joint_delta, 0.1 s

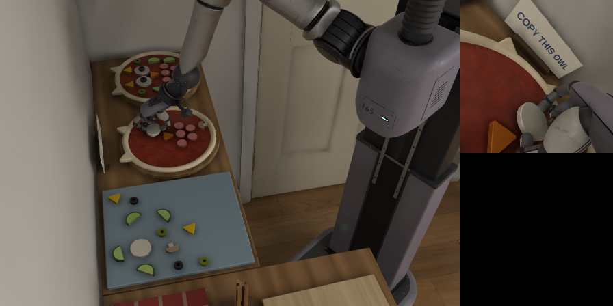R joints 145 49 -31 108 7 20 -26, 387 -484 22, 0 0 -100, 76 -64 0, 21, tips 14 17 90, 14 63 91, 5 37 53, -8 36 47. Torso joints 824. Base. Camera 929 390 987, -48 -50 -72, -73 68 1

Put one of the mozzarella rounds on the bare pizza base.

R493506506497498505499485t500505499i501495499m500500500r500499501 B500500500
